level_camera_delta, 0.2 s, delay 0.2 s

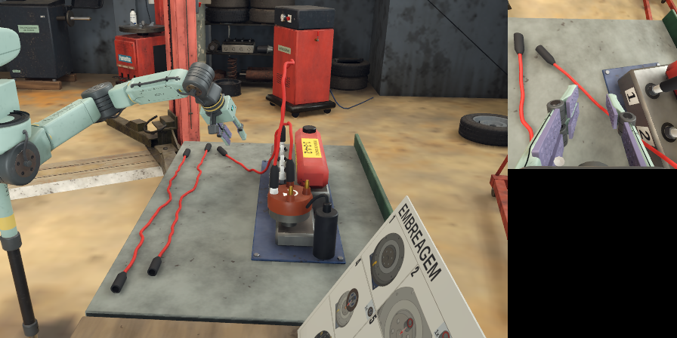R -52 454 1371, 35 78 52, 93 -23 -30, 38. Base. Camera 573, 0 38 93, 100 -1 0

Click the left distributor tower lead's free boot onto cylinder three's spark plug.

R483502555492467509500 B500500500
